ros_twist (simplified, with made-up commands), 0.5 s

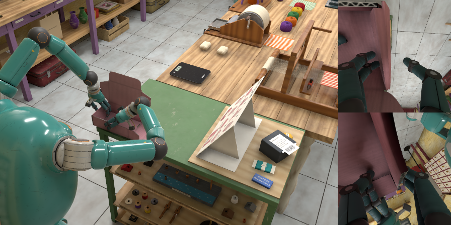R 436 0 889, -35 66 -67, -92 -13 36, 41, tips 0 -54 147, 12 2 143, -12 6 145. L 509 123 882, 19 2 -98, -10 99 0, 56, tips 0 28 145, 12 -49 146, -12 -41 146. Base. Camera -493 -967 2057, 65 42 -63, 56 -83 2

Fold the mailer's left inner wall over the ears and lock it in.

right_twist: {linear: {x: 0.000, y: 0.000, z: 0.000}, angular: {x: 0.00, y: 0.00, z: 0.00}}
right_gripper: {position: 0.040}
right_thumb: {thumb_x: 0.000, thumb_y: 0.000, thumb_z: 0.000}
right_index: {index_x: 0.000, index_y: 0.000, index_z: 0.000}
right_middle: {middle_x: 0.000, middle_y: 0.000, middle_z: 0.000}
left_twist: {linear: {x: 0.000, y: -0.005, z: -0.001}, angular: {x: 0.00, y: 0.00, z: 0.00}}
left_gripper: {position: 0.048}
left_thumb: {thumb_x: 0.000, thumb_y: -0.013, thumb_z: 0.000}
left_index: {index_x: 0.000, index_y: 0.000, index_z: 0.000}
left_middle: {middle_x: 0.000, middle_y: 0.000, middle_z: 0.000}
cmd_vel: {linear: {x: 0.000, y: 0.000}, angular: {z: 0.000}}
